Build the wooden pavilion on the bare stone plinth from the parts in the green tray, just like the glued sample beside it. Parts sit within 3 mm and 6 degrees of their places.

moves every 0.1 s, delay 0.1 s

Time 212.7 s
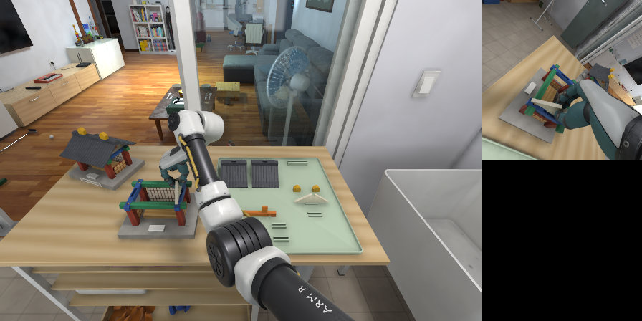C538 R448621373500600508400500500003t516538624i525555626m506556625r490543556l478541551e495594300

R500499498501502501500
R501501498501506503500
R501502498500506504500
R500503499500503502500
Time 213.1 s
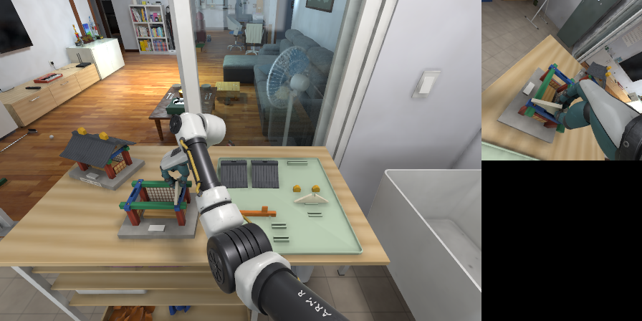C538 R448622373497600509400497505003t516538624i525555626m506556625r490543556l478541551e496597299

R500503499
R499503499
R499502498
R499500496
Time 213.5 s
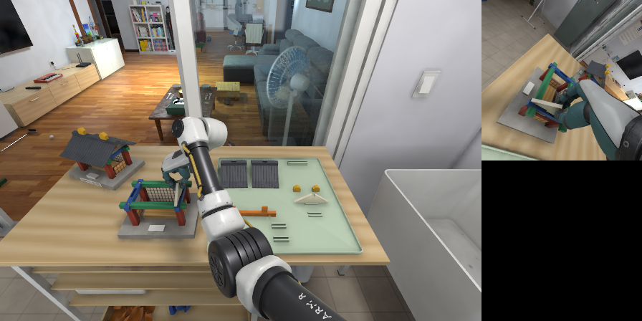C538 R448624373496600509400496507003t516538624i525555625m506556625r490543556l478541551e496599298

R499500496499500500500
R500499499497500500500
R500500501495500500500
R500500502495500500500
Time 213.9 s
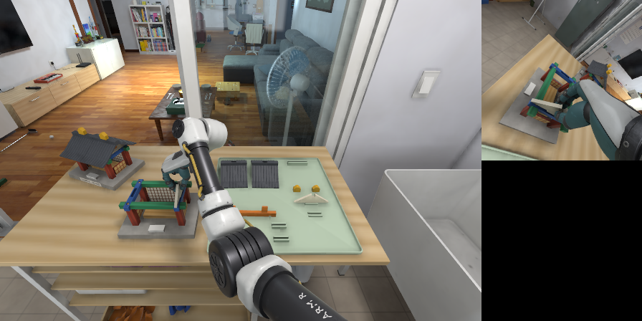C538 R449624373496600506400496507003t516538624i525555625m506556625r490543556l478541551e496599299

R499501501496500500500
R499502500
R499502499
hold
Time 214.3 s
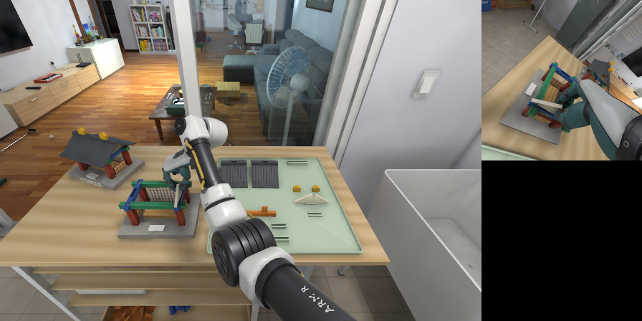C538 R448626373496600501400496507003t516538624i525555625m506556625r490543556l478541551e497596301

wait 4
Rt501508497i498495498m500496498
Rt500499500i500499500m500499500
Rt500498500i500502500m500502500
R500497498t500496500i501505500m500505500
R500492498t500495500i500508500m500507500r500499502l500499502
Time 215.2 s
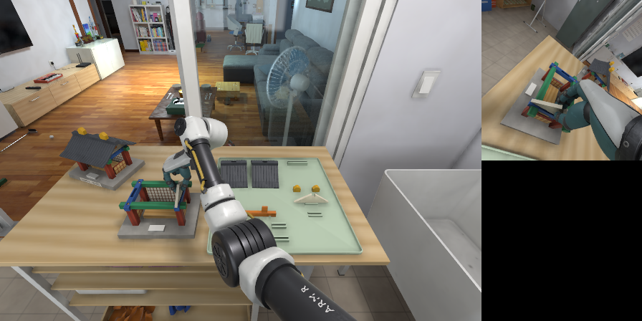C538 R448626373496600501400496507006t515535624i525556626m506557625r490543556l478541551e497596301

R499485499t500495500m500505500r500496503l501497503
R500472499t500498500i499504500r500499505l500498505
R505464499500502500500i499501500r500499503l500499503
R519467501500507500500r500501505l500500502
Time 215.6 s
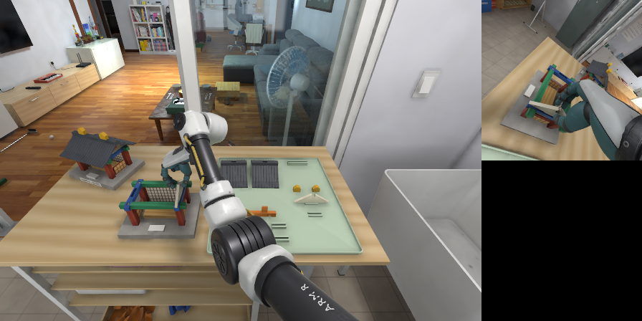C538 R449618373496600501400496507017t515531624i524563626m506563625r490541560l478539555e497593302

R534479503500513500500r500499505l501500502
R544494505500517499500t500499500r500499505
R548506505499518499500
R549511505499519499500l500500502
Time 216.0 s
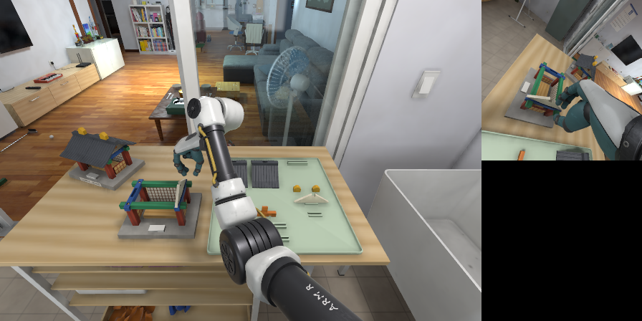C538 R462611375497600502403496524017t515531624i524563626m506563625r490540565l479539557e502598302

R549512505500519499500
R549511505500519499500l500500502
R549511505500519500500
R549511506500518500500
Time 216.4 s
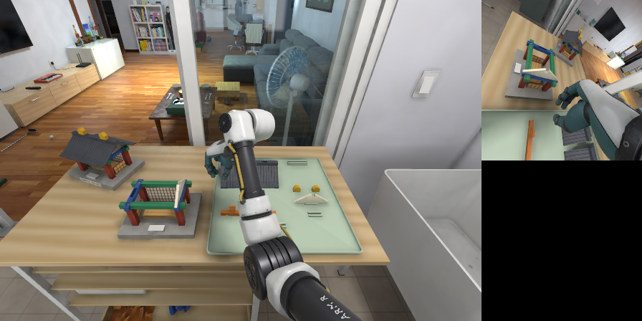C538 R483617378498600502413497550018t515530624i524563626m506563625r490540566l479539559e513609300

R549511506499518499500i500501500m500501500
R548511505499519499500
R548511505500519499500
R549511505500518499500
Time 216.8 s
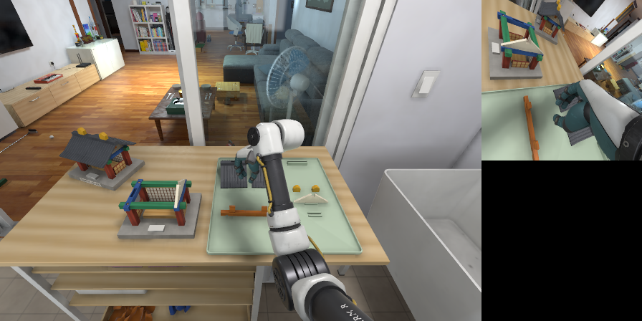C538 R504622381499600502431498572018t515530624i524564626m506564625r490540566l479539559e528617298

R550511505500519500500t500499500
R548511505500519500500
R548511505499519499500
R549511506499519499500
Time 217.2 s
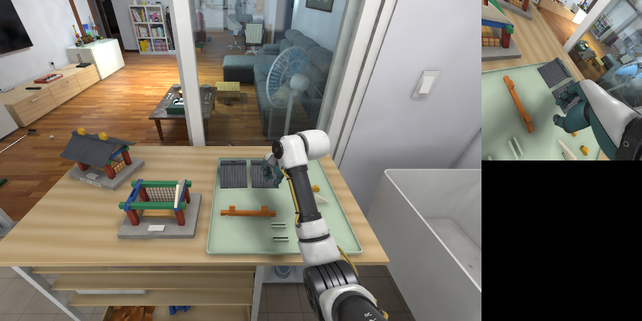C538 R525627383499600502453498588019t515530624i524564626m506564625r490540566l479539559e543621295

R549511506500519500500m500501500
R549511505500519500500
R548511505500518500500
R542515504500516499500
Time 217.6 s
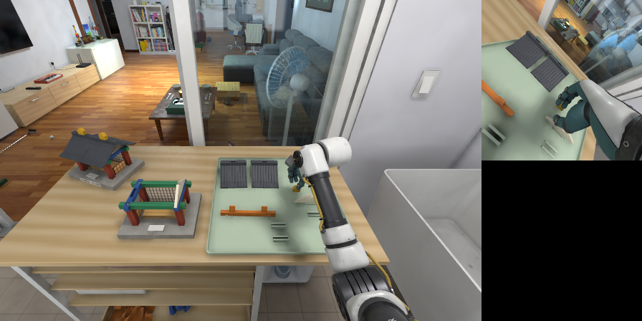C538 R549634387499600500483500599020t515529624i524564626m506565625r490540566l479539559e560620291

R534519503500513499500
R520518502500508499500
R507513500
R499507499
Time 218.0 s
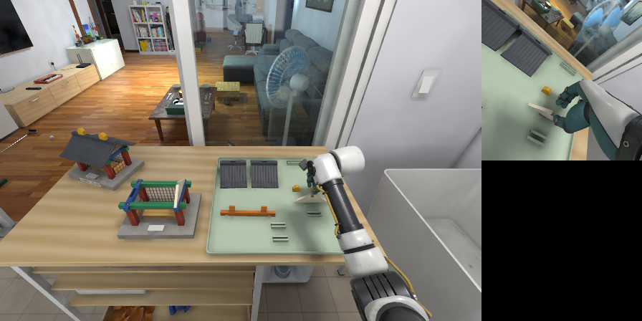C538 R561642388500600500499500600020t515529624i524564626m506565625r490540566l479539559e563621289

hold
hold
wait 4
R500502498m500499500
R500506498i500499500m500501500
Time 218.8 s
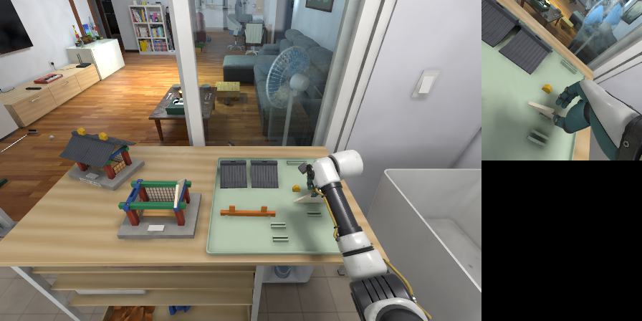C538 R561643388500600500499500600020t515529624i524564626m506565625r490540566l479539559e563621288

R500512499t500505499i500497499m500498499
R499515499t500503500i500498500m500497500
R499514499t500504499i500497499m500498499
R499509499t500502501i500496501m500497501
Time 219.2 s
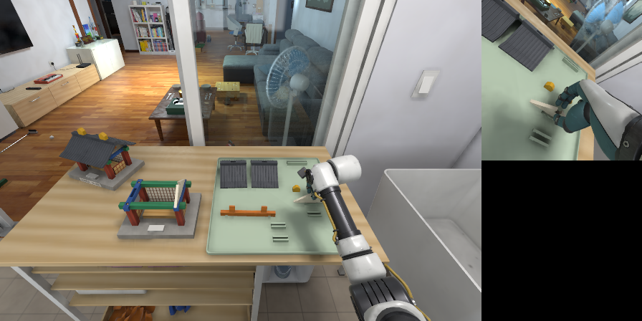C538 R562649388500600500499500600015t515532624i524562625m506563625r490540566l479539559e562623287

R499504499t500502501i500495500m500496501
R499501498t500502501i500496500m500497501
Rt500505500i500494500m500495500
Rt500506500i500495500m500494500
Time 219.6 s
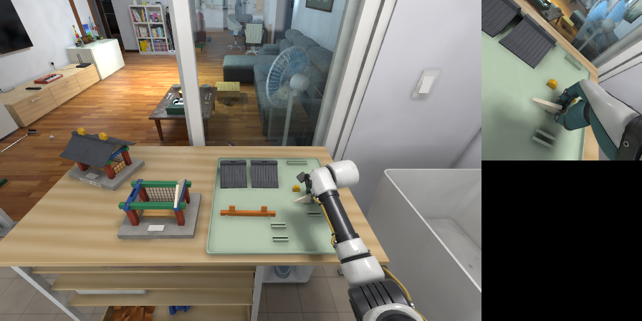C538 R562652388500600500499500600008t515534625i524557625m506559626r490540566l479539559e562623286

Rt500504500i500498500
Rt500500499i499500499
Rt501509497i499494498m500498498r500500499
Rt501516494i498491497m500495496r500500497l501501498
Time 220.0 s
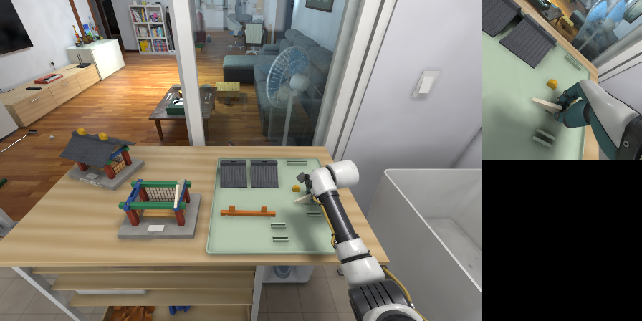C538 R562652388500600500499500600006t515535625i524556626m506556626r490540566l479539559e562623286

R499497499t502521493i498489497m499493496
R499493499t502519493r500500497l501500497
R500486499i497489496r500500497l500500498
R500476499m500492496l500500498
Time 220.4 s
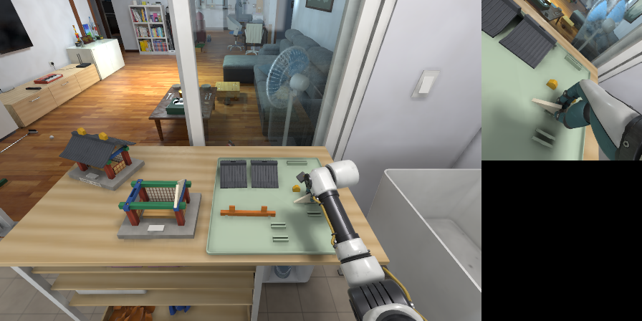C538 R562650388500600500499500600003t515537624i524555626m506556625r490540563l479539557e562622287

R499470499r500500497l500500498
R499474499
R499482499r500501497l500501498
R500490499
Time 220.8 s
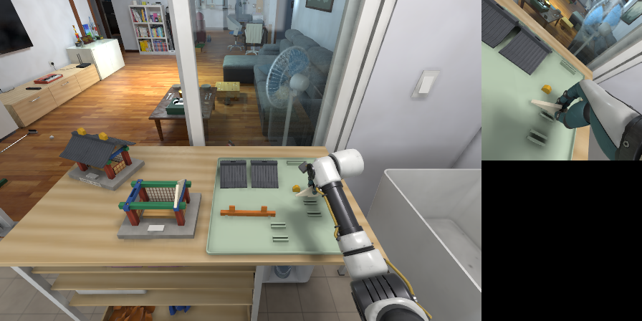C538 R562641388500600500499500600003t515537624i524555626m507556625r490540560l479540555e563620289

Rr500501498l500501498
hold
Rr500501498l500501498
B500500501
B499499507
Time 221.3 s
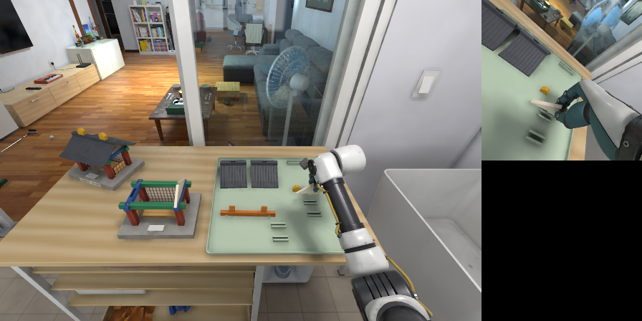C538 R562639388500600500499500600003t515537624i524555626m507556625r490541557l478541552e564620289

Rr499501499 B499497519
R499498498 B498496534
B497494547
B496493558
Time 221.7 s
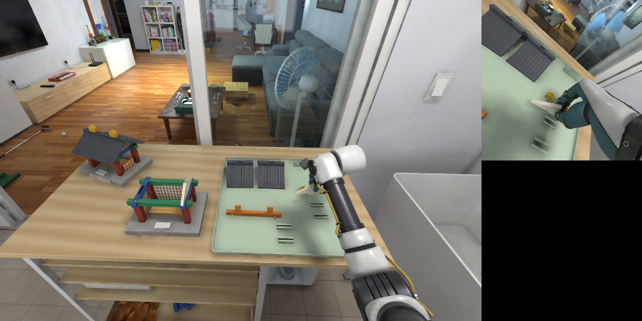C538 R562639388500600500499500600003t515537624i524555626m507556625r490542556l478542551e563620290

B496492566
B496491572
B496490573
B496491573
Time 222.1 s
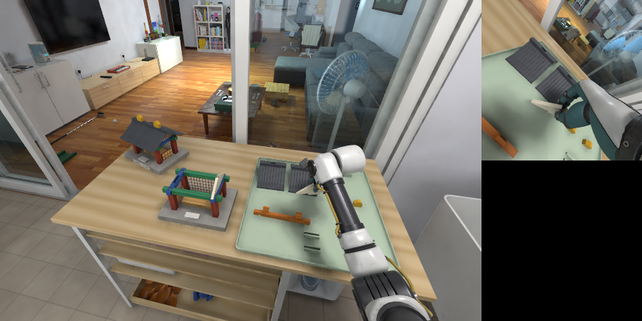C538 R562639388500600500499500600003t515537624i524555626m507556625r490542556l478542551e562620291

B496491570
B496492564
B497493555
B498495544
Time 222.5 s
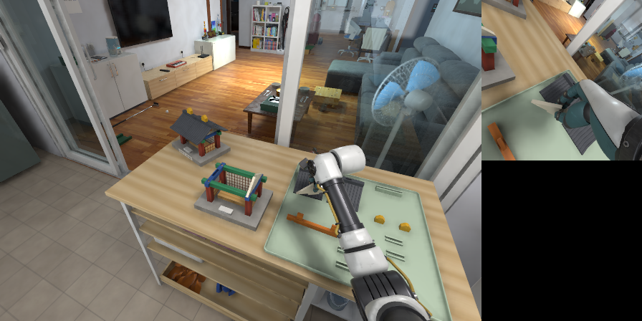C538 R561639388500600500499500600002t515538624i524555626m507556625r490542556l478542551e562620290

B498496531
B499498516
hold
hold
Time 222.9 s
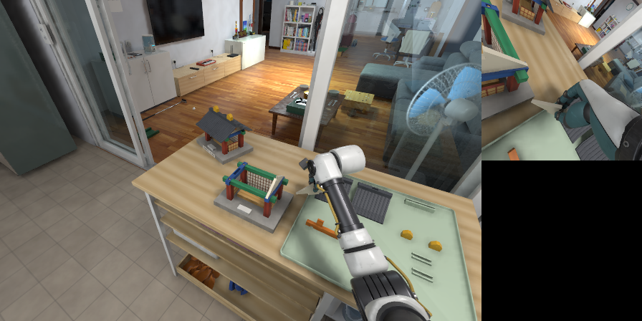C538 R561639388500600500499500600002t515538624i524555626m507556625r490542556l478542551e563620289

hold
hold
R500491499
R499482499
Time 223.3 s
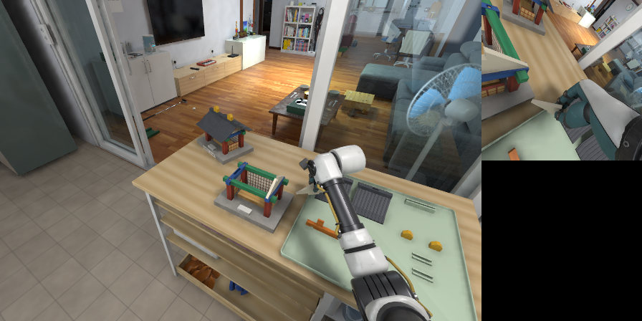C538 R562639388500600500499500600002t515537624i524555626m507556625r490542556l478542551e564620289

R498470499
R496460499500499500500
R492454500500497500500
R486453501500494499500
